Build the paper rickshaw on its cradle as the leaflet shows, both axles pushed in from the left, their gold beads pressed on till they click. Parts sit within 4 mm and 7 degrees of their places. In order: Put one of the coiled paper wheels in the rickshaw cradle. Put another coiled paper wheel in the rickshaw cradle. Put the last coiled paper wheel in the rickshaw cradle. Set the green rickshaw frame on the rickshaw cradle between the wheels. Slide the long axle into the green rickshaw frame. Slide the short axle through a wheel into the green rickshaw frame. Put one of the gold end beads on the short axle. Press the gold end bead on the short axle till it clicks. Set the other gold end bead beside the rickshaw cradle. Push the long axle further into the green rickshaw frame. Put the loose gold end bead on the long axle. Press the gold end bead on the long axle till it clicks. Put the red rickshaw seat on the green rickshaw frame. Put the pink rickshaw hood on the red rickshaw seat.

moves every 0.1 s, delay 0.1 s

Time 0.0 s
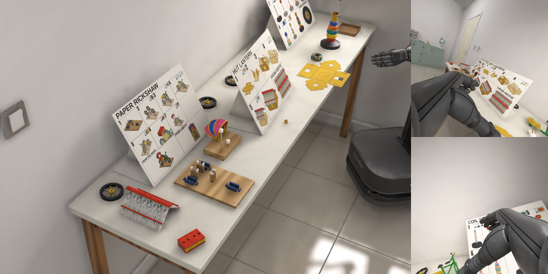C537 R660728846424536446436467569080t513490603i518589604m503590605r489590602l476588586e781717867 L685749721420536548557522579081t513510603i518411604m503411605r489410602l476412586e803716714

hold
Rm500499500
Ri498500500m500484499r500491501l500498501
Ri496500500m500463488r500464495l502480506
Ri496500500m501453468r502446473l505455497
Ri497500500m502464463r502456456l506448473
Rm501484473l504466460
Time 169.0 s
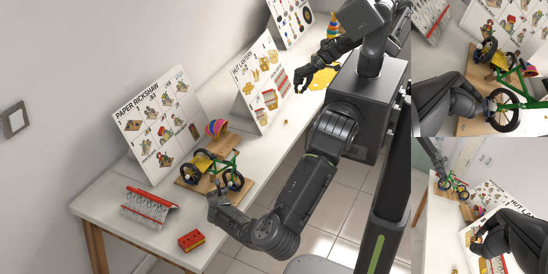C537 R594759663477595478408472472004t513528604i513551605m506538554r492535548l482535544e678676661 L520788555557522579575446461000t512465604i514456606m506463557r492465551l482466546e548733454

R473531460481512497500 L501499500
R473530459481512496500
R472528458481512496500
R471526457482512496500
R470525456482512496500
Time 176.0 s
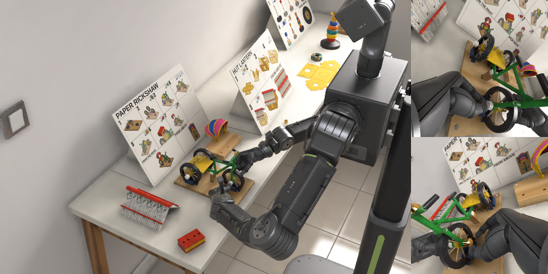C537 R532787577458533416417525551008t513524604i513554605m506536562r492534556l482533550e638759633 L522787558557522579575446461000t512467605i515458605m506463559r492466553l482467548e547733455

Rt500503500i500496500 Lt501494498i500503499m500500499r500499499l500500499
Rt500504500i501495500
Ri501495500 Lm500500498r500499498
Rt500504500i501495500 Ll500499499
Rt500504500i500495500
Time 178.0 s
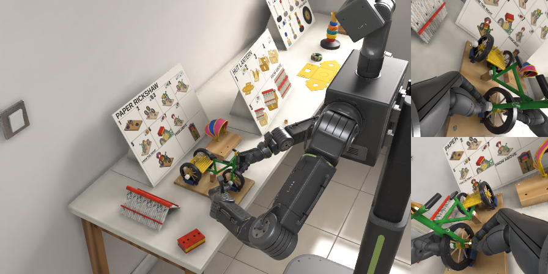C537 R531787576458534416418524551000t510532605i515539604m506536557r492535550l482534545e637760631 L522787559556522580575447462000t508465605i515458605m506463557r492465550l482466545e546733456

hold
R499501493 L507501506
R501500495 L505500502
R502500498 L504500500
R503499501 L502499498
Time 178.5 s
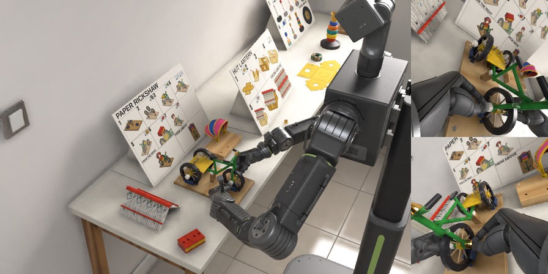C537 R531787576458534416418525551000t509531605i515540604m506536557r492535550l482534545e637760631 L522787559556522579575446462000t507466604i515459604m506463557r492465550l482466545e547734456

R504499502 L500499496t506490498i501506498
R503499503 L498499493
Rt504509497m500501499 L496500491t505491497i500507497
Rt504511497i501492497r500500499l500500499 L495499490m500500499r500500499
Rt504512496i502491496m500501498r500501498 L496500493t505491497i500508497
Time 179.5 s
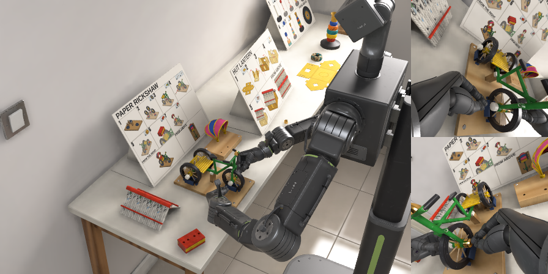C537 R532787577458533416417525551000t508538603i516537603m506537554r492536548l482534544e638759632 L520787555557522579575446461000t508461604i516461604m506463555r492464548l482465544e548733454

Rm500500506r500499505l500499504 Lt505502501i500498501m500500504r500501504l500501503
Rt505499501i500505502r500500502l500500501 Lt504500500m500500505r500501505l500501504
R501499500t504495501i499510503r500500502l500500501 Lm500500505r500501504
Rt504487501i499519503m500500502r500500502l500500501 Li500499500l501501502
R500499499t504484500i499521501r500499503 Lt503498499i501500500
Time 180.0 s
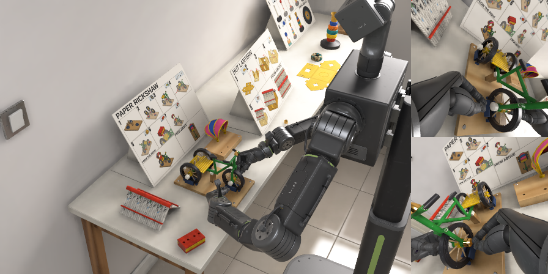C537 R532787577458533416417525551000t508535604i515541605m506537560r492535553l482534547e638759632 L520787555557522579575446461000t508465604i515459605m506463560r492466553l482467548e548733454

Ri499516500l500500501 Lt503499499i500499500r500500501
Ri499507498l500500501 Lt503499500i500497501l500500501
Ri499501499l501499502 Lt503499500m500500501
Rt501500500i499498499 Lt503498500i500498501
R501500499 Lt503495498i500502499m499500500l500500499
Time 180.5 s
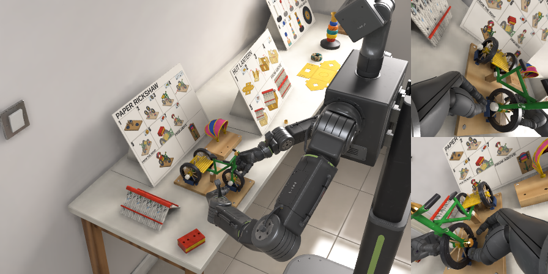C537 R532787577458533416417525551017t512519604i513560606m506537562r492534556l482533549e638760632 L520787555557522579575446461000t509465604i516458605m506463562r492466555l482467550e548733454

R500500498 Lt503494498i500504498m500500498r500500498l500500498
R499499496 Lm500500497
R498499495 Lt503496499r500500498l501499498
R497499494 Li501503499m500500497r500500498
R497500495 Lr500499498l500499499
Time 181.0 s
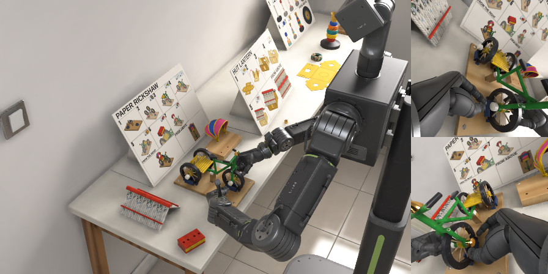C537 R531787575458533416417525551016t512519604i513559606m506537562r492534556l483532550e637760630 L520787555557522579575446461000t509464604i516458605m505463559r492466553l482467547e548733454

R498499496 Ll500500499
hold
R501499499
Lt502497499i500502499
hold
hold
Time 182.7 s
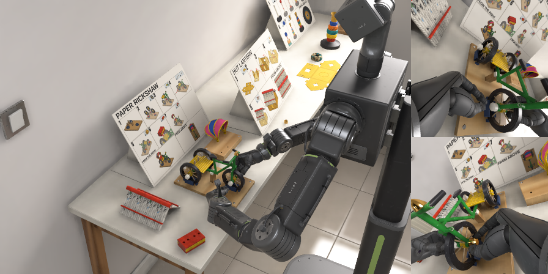C537 R530787574458533416417525551005t512525605i513549606m506537562r492534555l482533550e636761629 L520787555557522579575446461000t509463603i517458605m505463557r492465551l482467546e548733454

Rt502513496m500500497 Lt502498499
Rr500500498l501500498
R502500501i502488496m500500497r500500498
R502500502
R502499503m500500497r500500498l500500498
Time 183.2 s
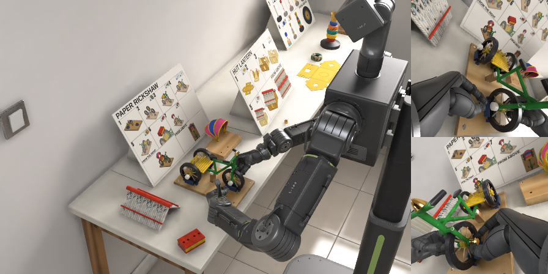C537 R530787574458533416417525551004t513526604i513549605m506537557r492533552l483533547e636761629 L520787555557522579575446461000t509464603i517458605m505463557r492465551l482467546e548733454

R502499503
Rm500500498r500500498l500500498
hold
Rm500501498r499501498l500501499
hold
hold
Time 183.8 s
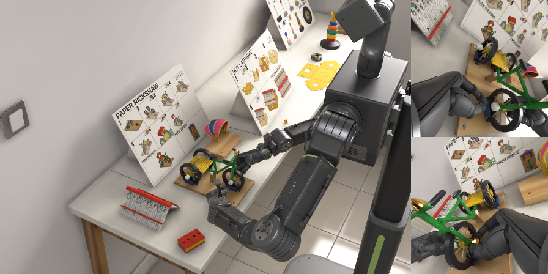C537 R531787574458533416417524551005t513526604i513549606m506538553r492534548l482534544e637761630 L520787555557522579575446461000t509464603i517458605m505463557r492465551l482467546e548733454

R500500499
R499500497r500501499l500501499
R500499497
Li500502500
R501499499
hold
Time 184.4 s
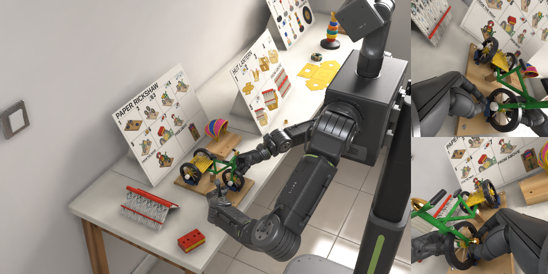C537 R530787573458534416417525551005t513526604i513549606m506538553r492535547l482535543e636761629 L520787555557522579575446461000t509464603i517458605m505463557r492465551l482467546e548733454

hold
Li500502499
Rt501509498i501491497r500501500
R501499501t500503499i500497499
Rt500499500i500501500r500499500
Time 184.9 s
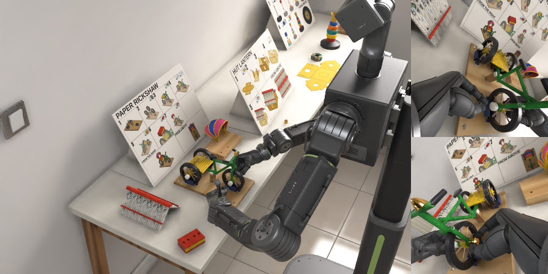C537 R530787573458533416417525551005t513526604i513549606m506538553r492535547l482535543e636761629 L520787555557522579575446461000t509464603i517459605m505463557r492465551l482467546e548733454

Rt500499500r500499500
Rt500499500i500502500
Rt500498500i500502500
Rt500494500i499507500m500500501r500500501l500500501
Rt500492500i499510500m500500502l501498502
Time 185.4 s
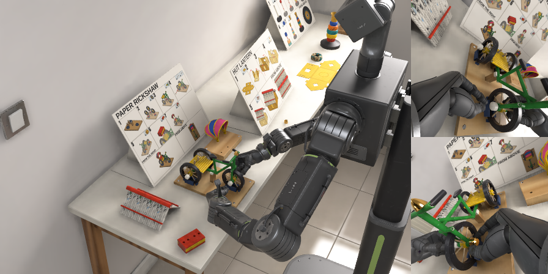C537 R530787574458533416417525551009t512523605i513552606m506538553r492535547l482535543e636761629 L520787555557522579575446461000t509464603i517458605m505463557r492465551l482467546e548733454

R502499501t500495500m500499506r500500504l500498504
R505498506m500497505r500499504l500499503
R508497511m499499506l500500502
R509496513m499500505l500500501
R508496512m500500502r500500502l500500501
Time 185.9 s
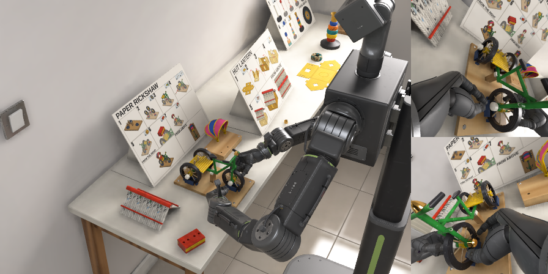C537 R531787575458534416417524551019t512517605i512561606m506536559r492534552l482533547e638760631 L520787555557522579575446461000t509464603i517458605m505463557r492465551l482467546e548733454

R506497508m500500502l500500501
Rl501500501
Rm500501501r500500502l501500501 Lt502497499
Rl500500501
Rl500500501
R502500502501500500500i500500499l500500501
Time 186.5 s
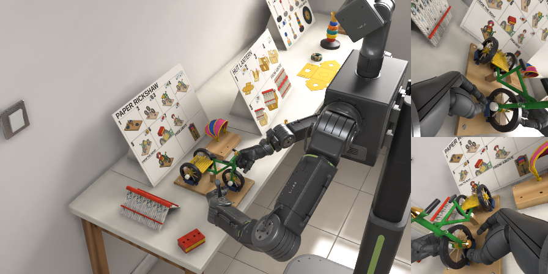C537 R533786578458533416417524551019t512517605i512562606m505537562r492534555l482533549e639759634 L520787555557522579575446461000t509463603i517458605m505463557r492465551l482467546e548733454

R509500510506497499500e501491516
R517500518512494498500l500500501e504482529
R523499526516492498500i500501500e506474538
R525498530518491497500
R525496532519490497500
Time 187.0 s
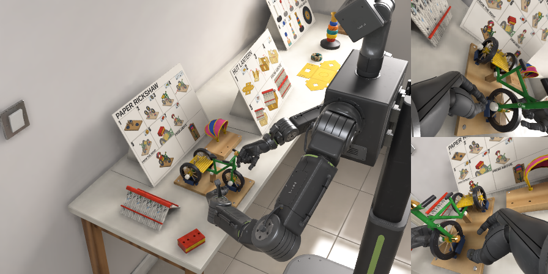C537 R540786587466549420414518548020t512517605i512562605m505537562r492534555l482533550e642751645 L520787555557522579575446461000t509463603i517458605m505463557r492465551l482467546e548733454

R524494533519490498500
R524493534519490498500
R523492535519490498500
R523491536519490498500
R523490537519490498500
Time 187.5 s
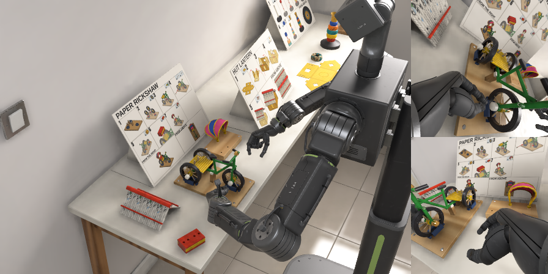C537 R550784601478571433408508539020t512517605i512562605m505537562r492534555l482533550e645738658 L520787555557522579575446461000t509463603i517458605m505463557r492465551l482467546e548733454

R522490537519491498500
R522489537520491498500
R521490537520491498500
R521491537519490498500
R521492537519491498500
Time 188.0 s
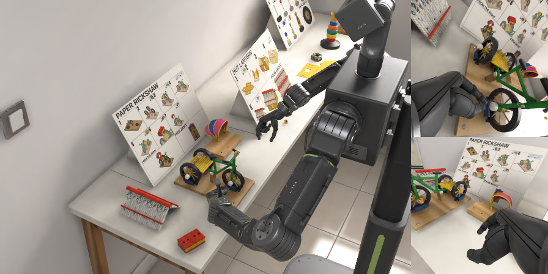C537 R561780621489590458403500525020t512517605i512562605m505537562r492534555l482533550e652719668 L520787555557522579575446461000t509463603i517458605m505463557r492465551l482467546e548733454

R521493537519491498500
R521494536520491498500
R521495536520491499500
R521497536520491499500
R521499535520491499500
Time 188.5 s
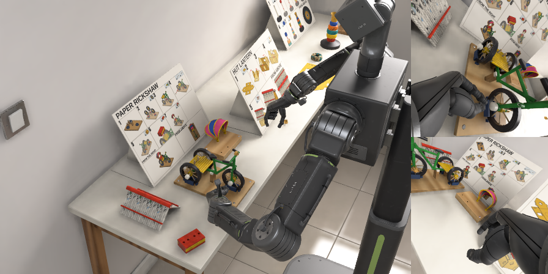C537 R570778639494599486401496510020t512517605i512562605m505537562r492534555l482533550e660706669 L520787555557522579575446461000t509463603i517458605m505463557r492465551l482467546e548733454

R521502534520492498500
R521504532520492498500
R521507531519492499500
R521509530520492499500
R521512529520492499500
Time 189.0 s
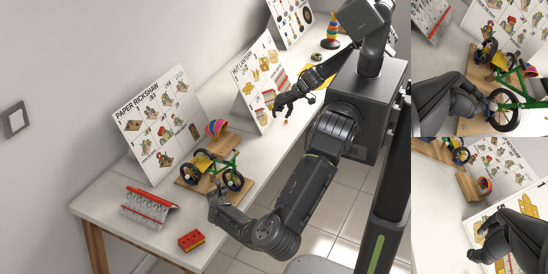C537 R578780654496599514400496497020t512517605i512562605m505537562r492534555l482533550e665700669 L520787555557522579575446461000t509463603i517458605m505463557r492465551l482467546e548733454

R520515526520492499500
R519516523518493499500
R516515518515495499500
R510509510509497499500
R505504504
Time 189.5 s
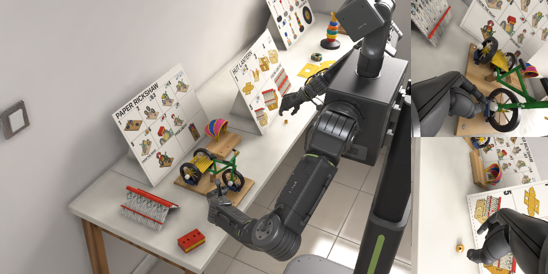C537 R586786666494592540401500486020t512517605i512562605m505537562r492534555l482533550e668698668 L520787555557522579575446461000t509463603i517458605m505463557r492465551l482467546e548733454

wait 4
R500499499
hold
hold
hold
R499508501
R498516504501500501500
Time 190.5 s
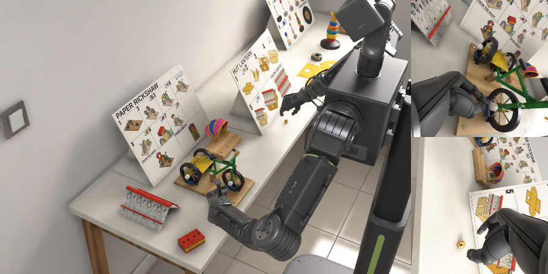C537 R587787667494591541401500485020t512517605i512562605m505537562r492534555l482533550e668699668 L520787555557522579575446461000t509463603i517458605m505463557r492465551l482467546e548733454

R499522506
R499521506
R500518504
R500513502
R501507501
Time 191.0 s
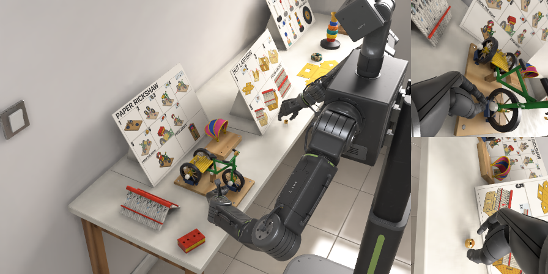C537 R586796669493591542401500485020t512517605i512562605m505537562r492534555l482533550e665705668 L520787555557522579575446461000t509463603i517458605m505463557r492465551l482467546e548733454

hold
hold
hold
R501500500t500505500i500496500
R501500501
Rt500505500i500496500
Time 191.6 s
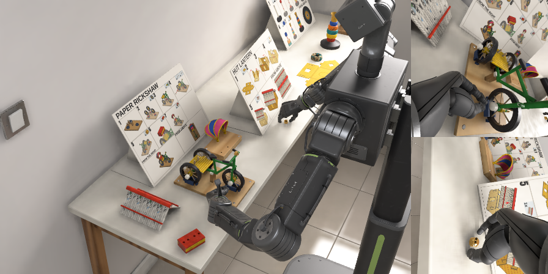C537 R586798670493591542401500485016t512520605i513560605m505537562r492534555l482533550e665706668 L520787555557522579575446461000t509463603i517458605m505463557r492465551l482467546e548733454

Rt500505500i500496500
Rt500505500i500496500
Ri500496500
Rt501505500i500496500
Rt501505500i500495500
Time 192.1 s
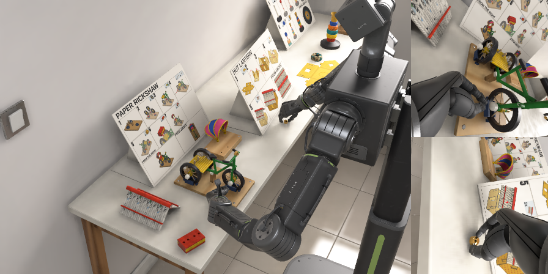C537 R586798670493590542401500485007t512525605i513554605m505537562r492534555l482533550e665706668 L520787555557522579575446461000t509463603i517458605m505463557r492465551l482467546e548733454

Rt501505500
Rt501506500i501495500
Rt501505499i501496499
Rt501508497i501492497m500500497r500500498l501500498
hold
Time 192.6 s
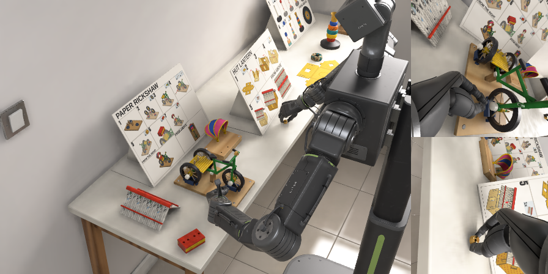C537 R586797670493590542401500485003t512528605i513552606m505537562r492534555l482533550e665706668 L520787555557522579575446461000t509463603i517458605m505463557r492465551l482467546e548733454

Rt501509498i501491498r500500497
Rt501508498m500500497l500500498
Rr500500498l500500498
Rt501509498m500500497r500500498
Rt501507498i501495498l500500499
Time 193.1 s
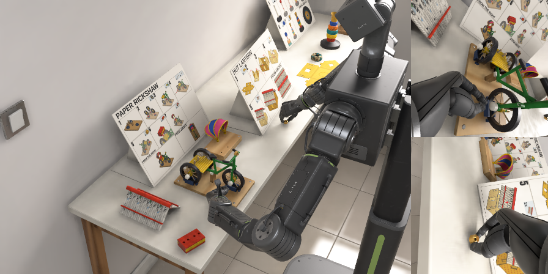C537 R586797670493591542401500485001t512529605i513550606m506537557r492533551l482533546e665706668 L520787555557522579575446461000t509463603i517458605m505463557r492465551l482467546e548733454

Rt500502499i500498499m500500501r500500501l500500501
Rt500499500i500501500
Rt500498500i500501500
Rt500498500i500502500
Rt500498500i499503500
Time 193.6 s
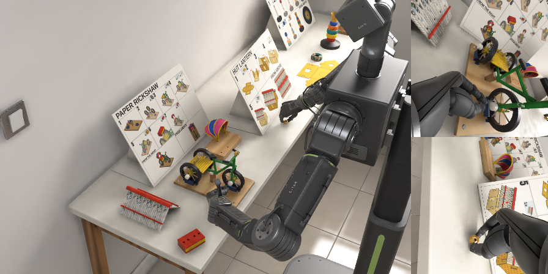C537 R586798670493590542401500485005t512527605i513552605m506537558r492533552l482533547e665706668 L520787555557522579575446461000t509463603i517458605m505463557r492465551l482467546e548733454

Rt500494500i499506500m500500501
Rt501490499i500510500m500500502r500500502l500500501
Rt501490499i500510500
Rt502492499i500505500m500500502l500500501
Rt501499500i500501500m500500502r500500501l500500501
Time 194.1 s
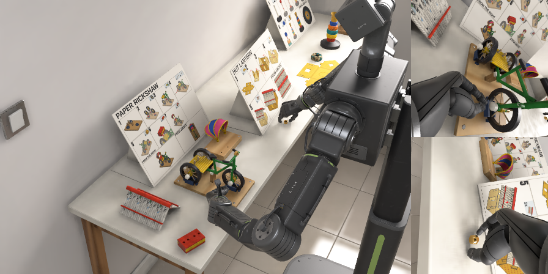C537 R586798670493591542401500485020t513517604i513562605m506537560r492533554l482533548e665706668 L520787555557522579575446461000t509463603i517458605m505463557r492465551l482467546e548733454

Rt500502500r500500501l500500501
Ri500498500m500500502l500500502
Rt500504500i500497500m500500501l500500501
Rt500504500i500496500m500500498r500501499l501500499
Rt500504500i500496500r500500498 Lt502498499
Rt500504499i500496499m500500497l500500498
R501500498t500504500i500496499m500500497r500500498l500500498
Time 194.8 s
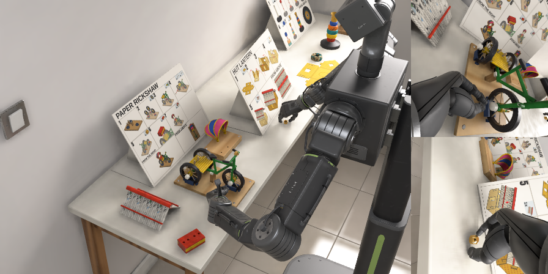C537 R586798670493591542401500485013t513521604i513558605m506537560r492534554l482533549e665706668 L520787555557522579575446461000t509463603i517458605m505463557r492465551l482467546e548733454

R500500496
R500499496r500501498l500501498
Rt501502500i501498500
Rt501503500i501497500m500500499
Rt501504499i501496499r499501499l500500499
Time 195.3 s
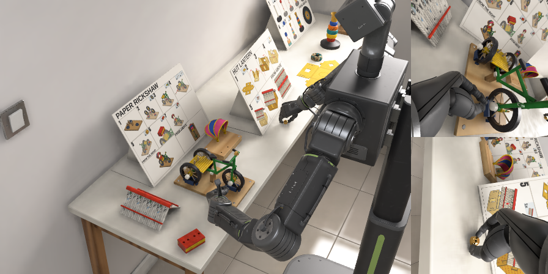C537 R586798669493590542401500485007t513525604i514553604m506537557r492534551l482534546e665706668 L520787555557522579575446461000t509464603i517458605m505463557r492465551l482467546e548733454

Rt500500501i499502501m499500505r500499505l500499504
Rt499500500i499501500r500499505
Rt500504499i500497499m500500503r500500503l500499502
Ri500496499m500500498r500501498l500500499
Rr500500497
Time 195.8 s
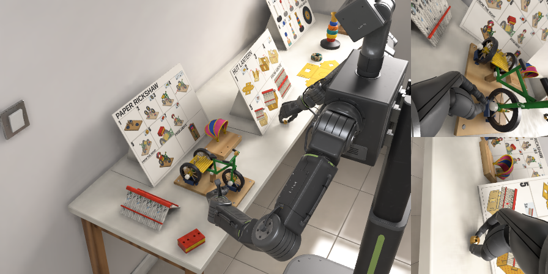C537 R586798669493591542401500485005t513527604i513553604m505537561r492534554l482533549e665706668 L520787555557522579575446461000t509464603i517458605m505463557r492465551l482467546e548733454

Rt500502500m500500497r500500498l501501498
Rr500500498
hold
Rt500503499l500500499
hold
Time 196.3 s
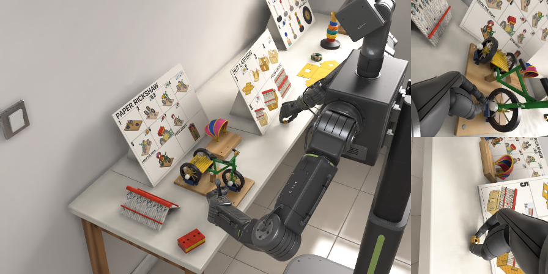C537 R586798669493591542401500485005t513527604i513553605m505537558r492534551l482534547e665706668 L520787555557522579575446461000t509464603i517458605m505463557r492465551l482467546e548733454

hold
hold
hold
hold
R501497499i500497499m500500499 L488501498496500505500
R501494499t500503499 L475501497492500511500
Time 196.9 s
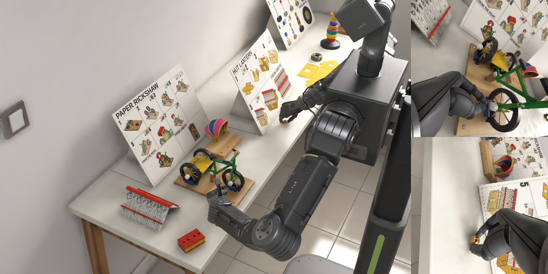C537 R586797669493591542401500485005t513527604i513553605m505537558r492534551l482534546e665706668 L519787555556524579576447462000t509464603i517458605m505463557r492465551l482467546e547733454

R500486498499500500500i501496499r500501499 L461497499490501514500
R498480494497501500500t500504499 L453490502489501514500e473485513
R493480483492504499500l500500499 L448484508490502511500
R488484471487508498500 L447482512491504506500
R483489462483510498500m500500499 L449490518494505500500t502497500
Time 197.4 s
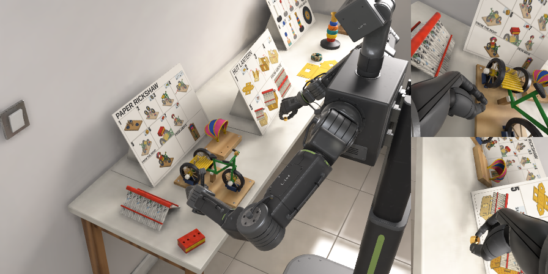C537 R584790663496594534401500490004t512528604i513553605m505537557r492535550l482534545e666703668 L498784556553545572583456467000t509464603i517458605m505463557r492465551l482467546e536728461

R480491459481511499500t500505499i500495499e486510504 L454501522497506494500
R478492459480511499500r499500499l500501499e482515503 L466510521500506492500
R476492460480511499500t501505499m500501499e480516503 L479514516501505492500t502497499
R474493459480511499500i501494499m500501498r500500498 L491511509
R472494460481511500500t501506499 L498505503500501498500
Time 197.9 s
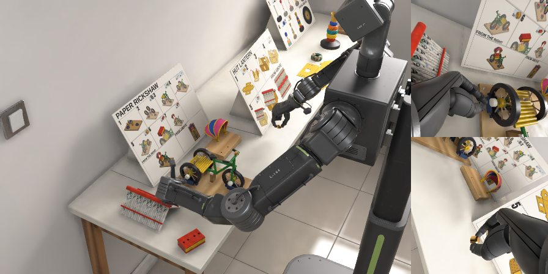C537 R574787644502600504400502507004t513528604i513553605m505538555r491535549l482535544e658710669 L483787564563540566575447460000t509463603i517458605m505463557r492465551l482467546e529735480

R470495461481511500500
R468495462481511500500
R466496464481511501500t500507498i501492498r500501500
R464496465480511501500
R464497467480511501500
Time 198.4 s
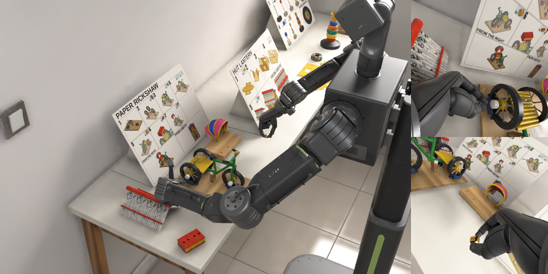C537 R559785626501597474403507524004t513528604i513552605m505538554r492536548l482535544e645722667 L483787564564540566575447460000t509463603i517458605m505463557r492465551l482467546e529735481

R463497468481510502500
R463499470481510502500e470522490
R462500473481511502500e470521488
R461500476481511502500
R460500478480511502500
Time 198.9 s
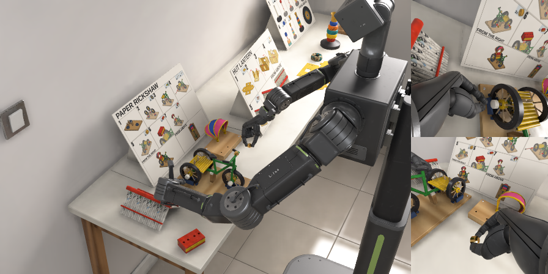C537 R541785611493584446408515536004t513528604i513552605m505538554r492536548l482535544e631732662 L483787564563540566575447461000t509463603i517458605m505463557r492465551l482467546e529735481

R461502481480511503500
R461503484481510503500
R461503489481510503500
R461504492481510503500
R461505496480510504500
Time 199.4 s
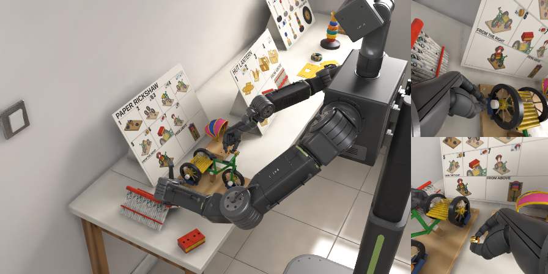C537 R522785603481563425414526543004t513529604i513552605m505538554r492536548l482535544e620740654 L483788564563540566575447461000t509463603i517458605m505463557r492465551l482467546e529735481

R462505499481510504500
R466506502482509503500
R472505504485508503500e478501489
R482503504491506502500 Lt502498499
hold
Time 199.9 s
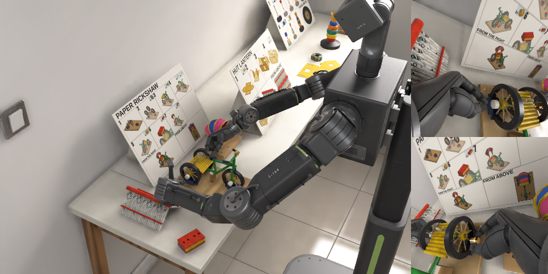C537 R507787603470541414418534546004t513529604i513552605m505538554r492536548l482535544e611742649 L483788564563540566575447461000t509463603i517458605m505463557r492465551l482467546e529735481

Rt500505499i501493498
Rt500503499i501495498m500499501r500499501
Rm500499502l501499501
Rr500499502
Ri500496499m500500502
